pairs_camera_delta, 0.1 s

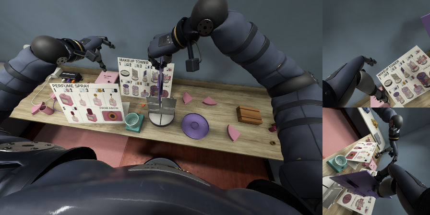R -5 -164 423, 0 15 99, -99 -11 2, 0, tips 15 38 124, 24 51 125, 6 53 125, -10 43 56, -22 41 51. L -248 -232 500, 10 12 99, -23 97 -9, 96, tips 15 12 123, 24 -105 124, 6 -106 125, -10 -40 66, -21 -39 60. Base. Head 9 59. Camera 749, 0 -52 -86

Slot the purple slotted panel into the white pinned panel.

R: position x=+1 y=+11 z=+18 rotation rx=+0.0 ry=-0.4 rz=+0.3 grip=+1 thumb thumb_x=+2 thumb_y=+17 thumb_z=-6 index index_x=-2 index_y=-9 index_z=-3 middle middle_x=-1 middle_y=-8 middle_z=-4 ring ring_x=+0 ring_y=+0 ring_z=+0 little little_x=+1 little_y=-1 little_z=+1 | L: position x=+1 y=+0 z=+0 thumb thumb_x=+0 thumb_y=+0 thumb_z=+0 index index_x=+0 index_y=+0 index_z=+0 middle middle_x=+0 middle_y=+0 middle_z=+0 ring ring_x=-1 ring_y=+0 ring_z=+0 little little_x=+1 little_y=+0 little_z=+0 | base forward=+0 left=+0 turn_left=+0.0
